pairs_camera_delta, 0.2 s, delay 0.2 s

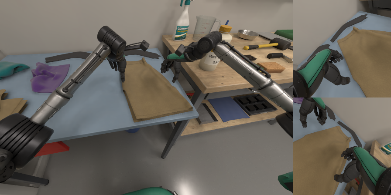R 107 -110 546, -15 69 71, -51 -67 54, 68, tips 15 5 124, 21 88 126, 4 89 125, -13 89 122, -27 90 109. L -117 -114 540, -5 66 75, 21 74 -64, 68, tips 15 -5 124, 21 -88 125, 4 -88 126, -12 -89 121, -27 -90 109. Base. Head -12 35. Camera 1214, 5 -68 -73

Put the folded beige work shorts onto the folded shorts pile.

R: position x=+2 y=-2 z=+44 rotation rx=-0.4 ry=+2.3 rz=+3.8 thumb thumb_x=+0 thumb_y=+0 thumb_z=+0 index index_x=+0 index_y=+0 index_z=+0 middle middle_x=+0 middle_y=+0 middle_z=+0 ring ring_x=+0 ring_y=+0 ring_z=+0 little little_x=+0 little_y=+1 little_z=+0 | L: position x=+20 y=+24 z=+21 rotation rx=+0.2 ry=-2.6 rz=-3.0 thumb thumb_x=+0 thumb_y=+0 thumb_z=+0 index index_x=+0 index_y=+0 index_z=+0 middle middle_x=+0 middle_y=+0 middle_z=+0 ring ring_x=+0 ring_y=+1 ring_z=+1 little little_x=+0 little_y=-2 little_z=-1
